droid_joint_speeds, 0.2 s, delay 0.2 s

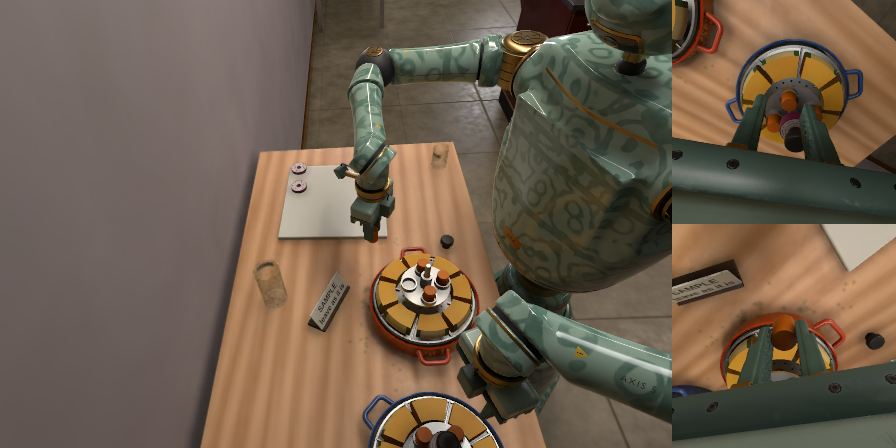R joints 91 31 -94 105 -127 103 88, 438 -111 163, 0 -1 -100, -73 -69 0, 24. L joints 119 60 -117 114 128 -96 80, 421 301 227, 0 0 -100, -3 100 0, 36. Torso joints 398. Base. Camera 648 454 867, -15 -65 -75, -95 30 -7

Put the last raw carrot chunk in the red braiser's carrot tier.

[0.01, -0.62, 0.06, -0.23, -0.02, 0.12, 0.33, 0.81, 0.00, 0.00, 0.00, 0.00, 0.00, 0.00, 0.00, 0.68, 0.000, 0.000, 0.000, 0.00]
